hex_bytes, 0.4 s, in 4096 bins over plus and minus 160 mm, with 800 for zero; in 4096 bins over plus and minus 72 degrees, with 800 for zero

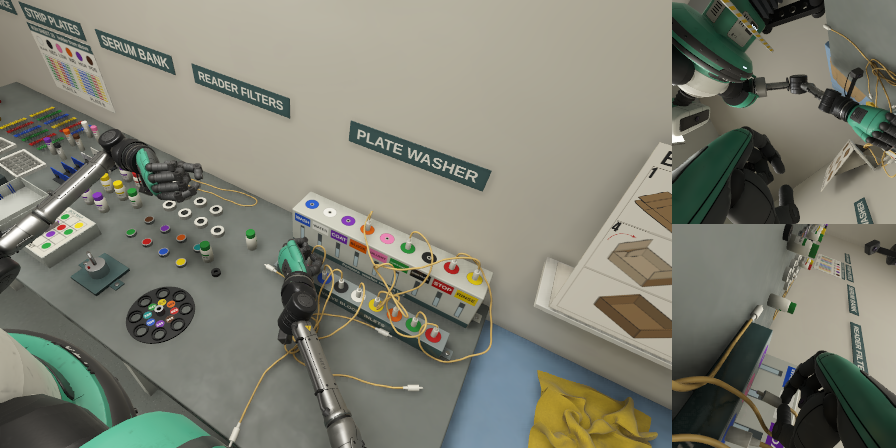R -9 668 575, 56 33 76, -79 -6 61, 0, tips 17 38 107, 19 52 108, 7 46 63, -10 43 55, -22 42 51. L -230 476 584, 99 -10 4, -4 0 100, 6, tips 17 -32 106, 18 -62 108, 6 -44 74, -10 -40 66, -21 -39 59. Base. Camera 754, 5 70 71, 100 -7 0

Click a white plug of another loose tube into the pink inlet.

83A7F280C7ED7F9835FFF800800800800800800800800800800800800800800800800800800800800800F05800800800800800800800800800800800800800800800800800800
